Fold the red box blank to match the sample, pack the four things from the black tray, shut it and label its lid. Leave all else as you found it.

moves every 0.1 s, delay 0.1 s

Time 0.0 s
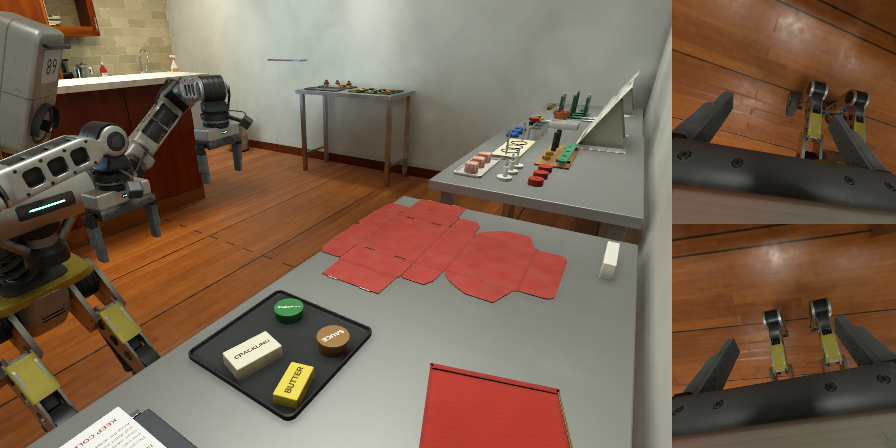C524 R396590431500600500453500412110e360549370 L425576505500600500453500412110e383531563

hold
R500498500 L500498500
R500494500e500494500 L500494500e500494500
R500488500e500487500 L500488500e500487500
R500482500e500481500 L500482500e500481500
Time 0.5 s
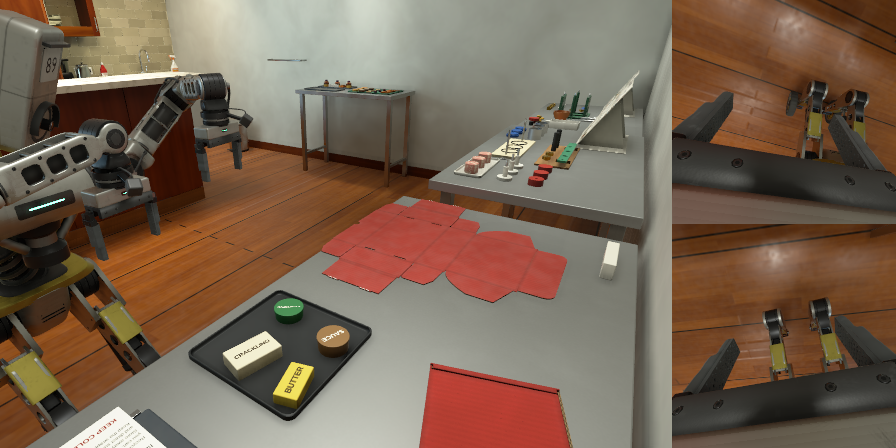C524 R396588431500600500453500412110e360548370 L425574505500600500453500412110e383530563

R500477500e500478500 L500477500e500478499
R500473500e500476501 L500473500e499477499
R500476500e500478501 L500476500e500478499
R500479500e500480500 L500479500e500479500
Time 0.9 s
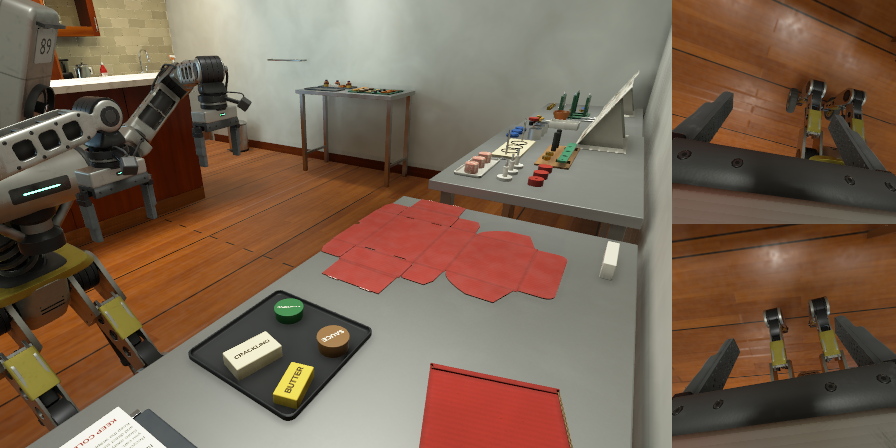C524 R396577431500600500453500412110e360539371 L425564505500600500453500412110e383521563

R500480500e500480500 L500480500e500479500
R500479500e500479500 L500479500e500479500
R500479500e500479500 L500479500e500479500
R500479500e500479500 L500479500e500479500
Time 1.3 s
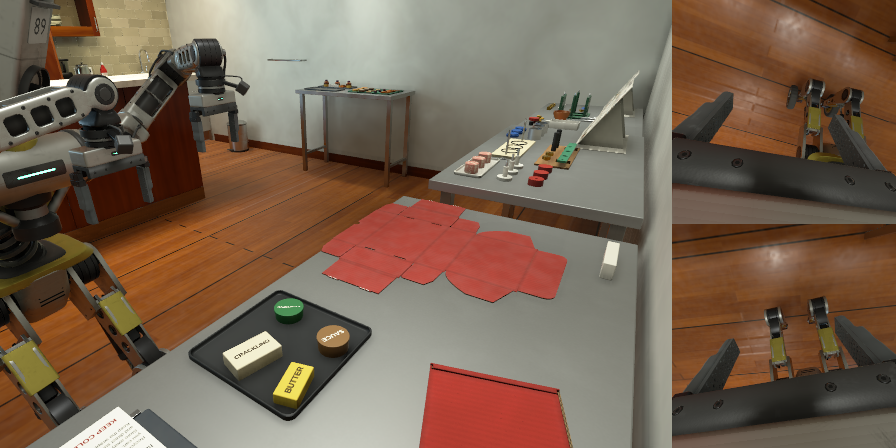C524 R396569431500600500453500412110e360530371 L425555505500600500453500412110e383512563

R500479500e500479500 L500479500e500479500
R500479500e500479500 L500479500e500479500
R500480500e500479500 L500480500e500480500
R500480500e500480500 L500480500e500480500
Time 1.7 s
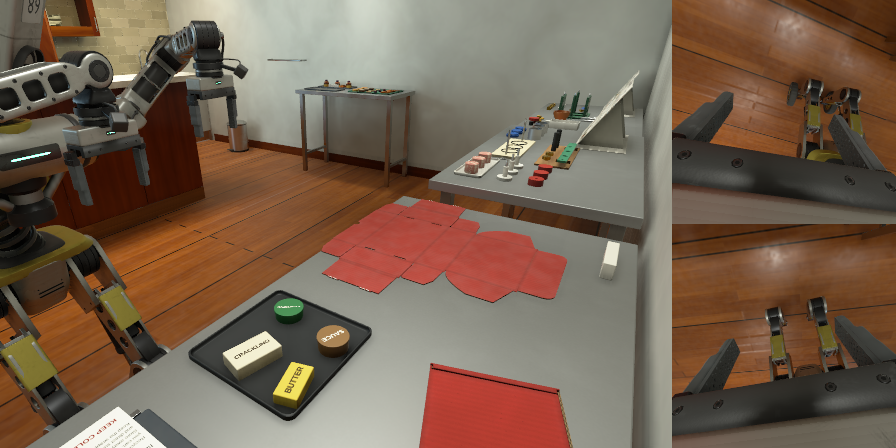C524 R396559431500600500453500412110e360521371 L425546505500600500453500412110e383503563

R500481500e500480500 L500481500e500480500
R500481500e500480500 L500481500e500480500
R500481500e500481500 L500481500e500481501
R500484500e500482499 L500483500e501482501
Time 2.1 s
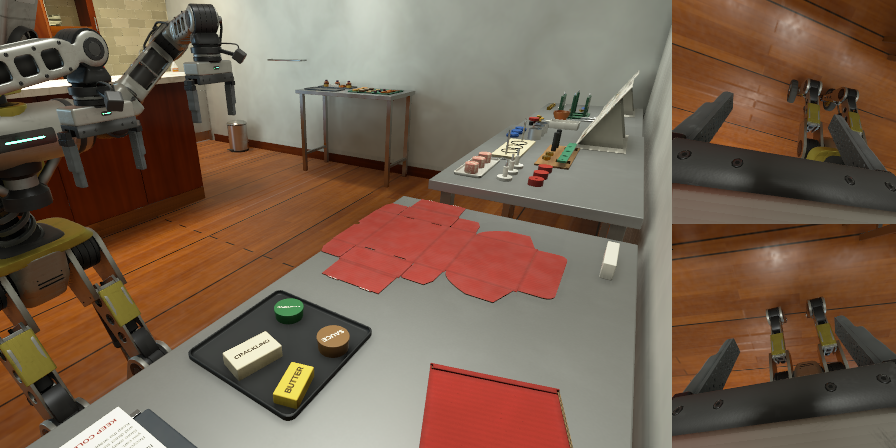C524 R396551431500600500453500412110e360513371 L425538505500600500453500412110e383495563

R500489500e501486499 L500489500e501485502
hold
hold
hold
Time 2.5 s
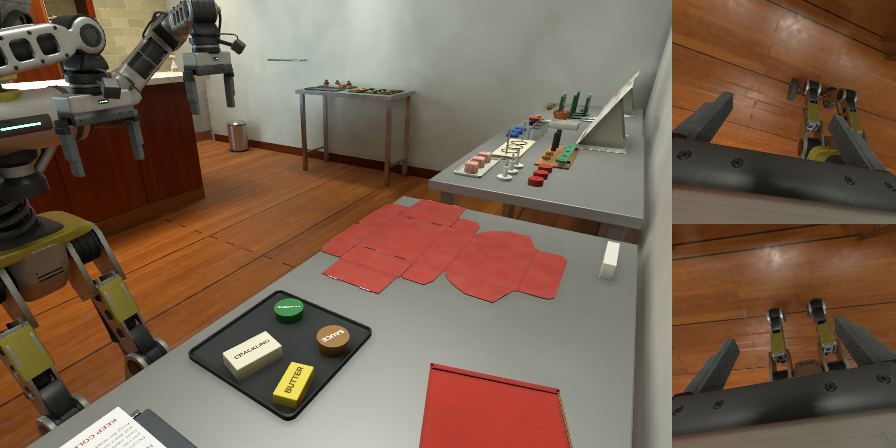C524 R396548431500600500453500412110e360507370 L425534505500600500453500412110e383489563

hold
hold
L500499500
B500500504
B500500512
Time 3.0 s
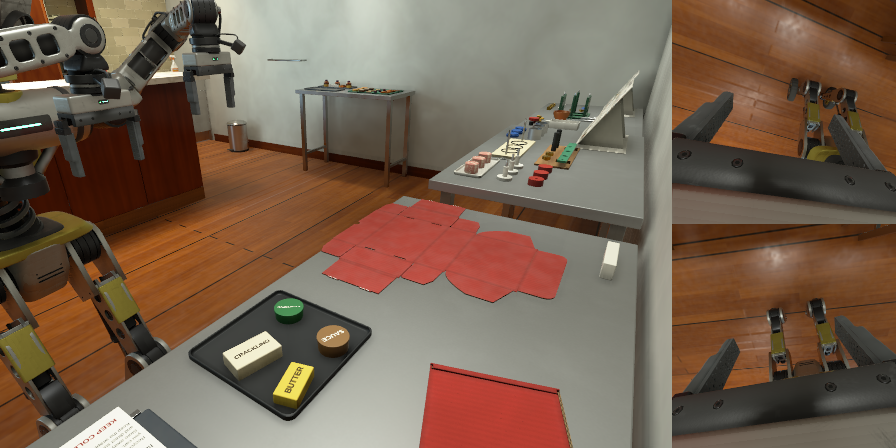C524 R396547431500600500453500412110e360507370 L425534505500600500453500412110e383489563

B500500521
L500500501 B500500529
B500500537
B500500544
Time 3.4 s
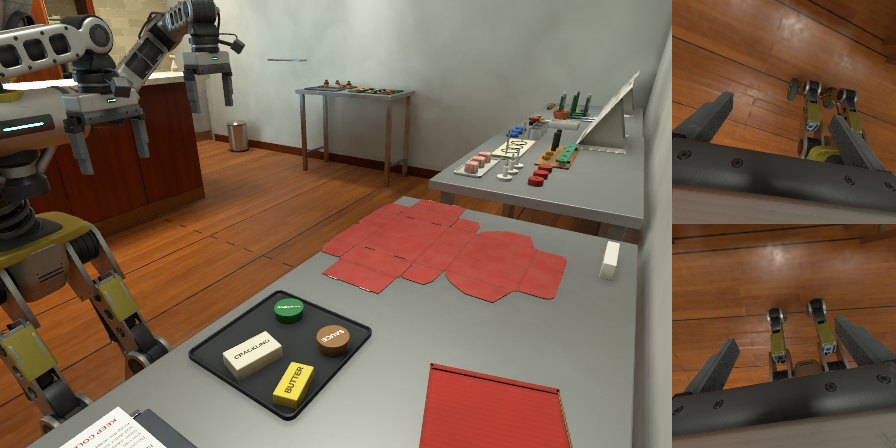C524 R398547435500600500458500409110e365507373 L423534511500600500458500409110e378489567

R500500501 B500500552
B500500558
L499500501 B500500564
B500500570
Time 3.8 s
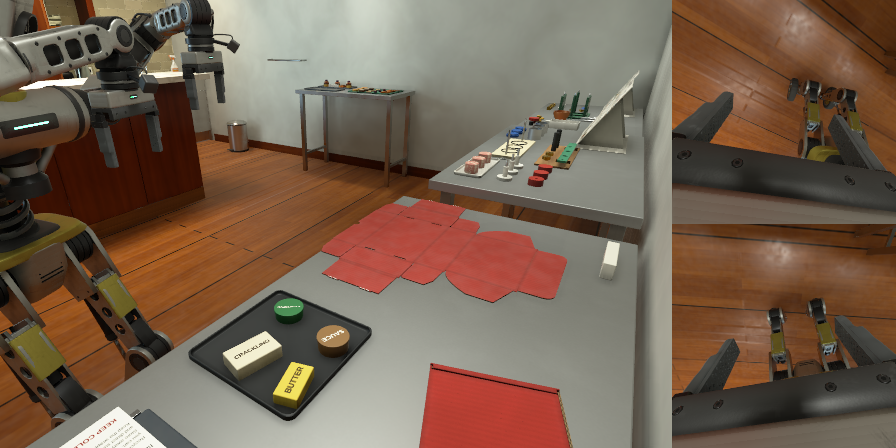C524 R402547448500600500472500404110e379507381 L415534526500600500472500404110e362489574

B500500575
B500500578
B500500581
B500500583
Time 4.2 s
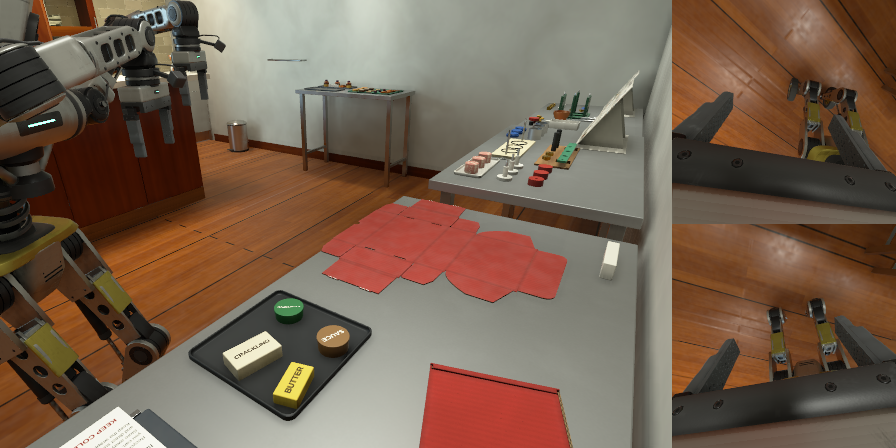C524 R404548466500600500494500400110e396507396 L399534546500600500494500400110e337489582

B500500584
B500500584
B500500584
B500500582
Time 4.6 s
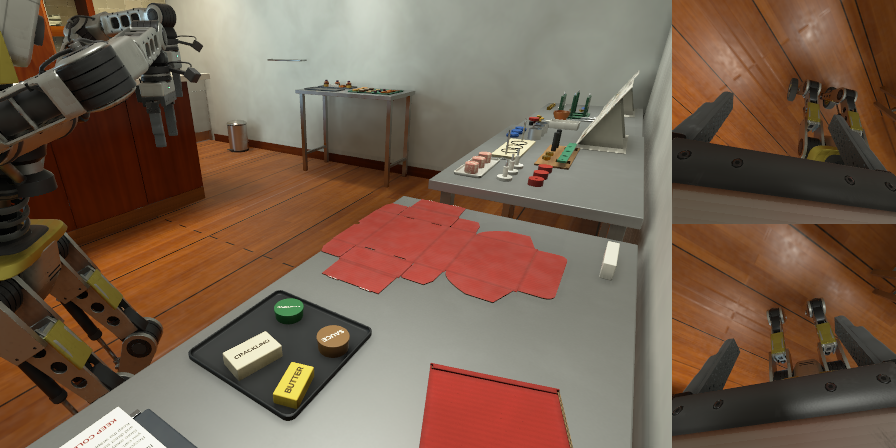C524 R401547487500600500518500402110e411507417 L377534563500600500519500402110e308489583

B500500580
B500500577
B500500573
B500500568
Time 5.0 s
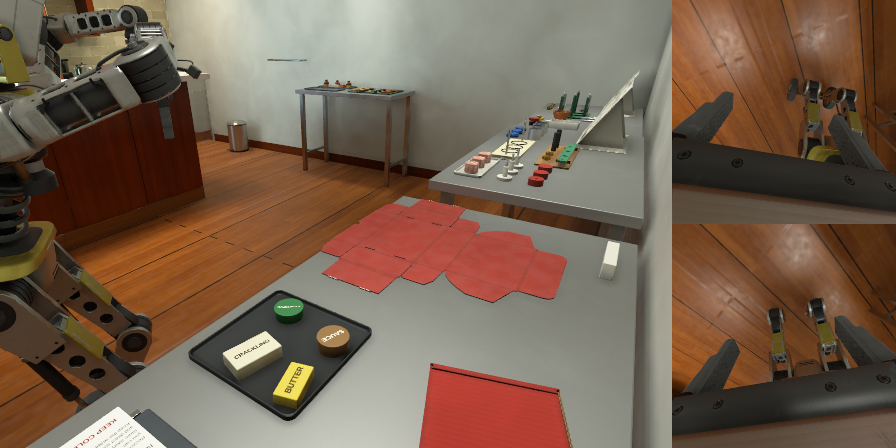C524 R394547506500600500541500409110e420507441 L352534575500600500541500409110e281489577

B500500562
B500500556
B500500549
B500500542
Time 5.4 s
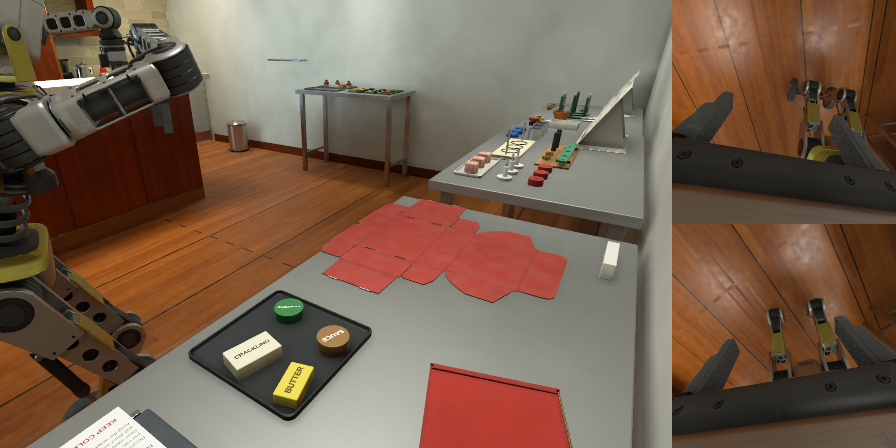C524 R385547520500600500558500418110e423507460 L331534579500600500558500418110e261489568

L501500500 B500500534
B500500526
B500500517
R501500499 L501500500 B500500509
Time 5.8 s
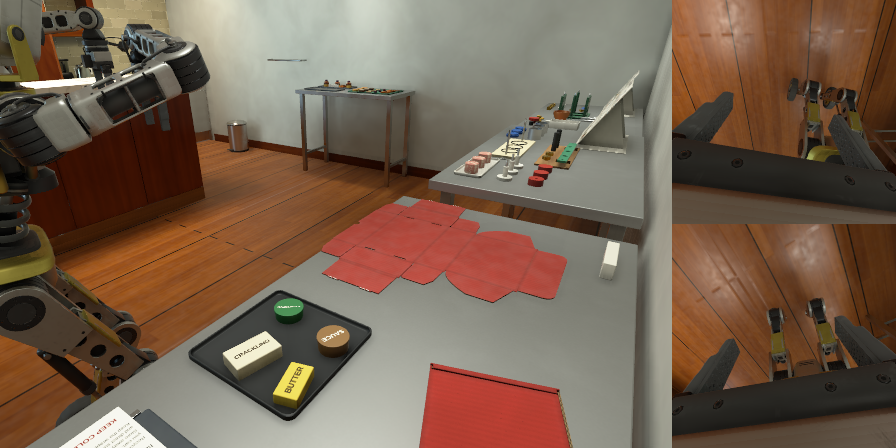C524 R379547527500600500566500425110e423507471 L319534580500600500566500425110e250489562

B502500503
B506500500
B512500499
B519500500
